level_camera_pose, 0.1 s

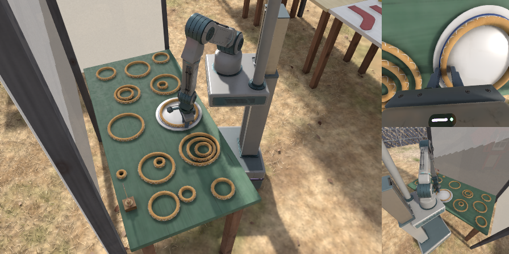R -35 1180 1073, -7 99 12, -36 -14 92, 27. Base. Camera 1207, 0 75 66, 100 0 0
R491795518493599512464486592027 B500500500

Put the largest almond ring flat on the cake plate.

R491796518493599512464486592027
